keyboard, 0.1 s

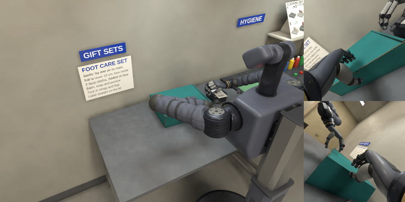R 384 883 1314, -77 61 -16, -58 -79 -23, 19, tips 15 29 124, 21 64 126, 4 64 125, -12 65 122, -27 67 109. L 234 888 1155, -15 91 37, 33 40 -85, 68, tips 15 -5 124, 21 -88 125, 4 -88 125, -13 -89 122, -27 -90 108. Base. Camera 1809, -2 58 81, 100 3 0

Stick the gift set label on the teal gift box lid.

R> d1 r2 k2 e1 L> a1 r2 k1 e1 x1 ring 1 1 0 little 0 2 1
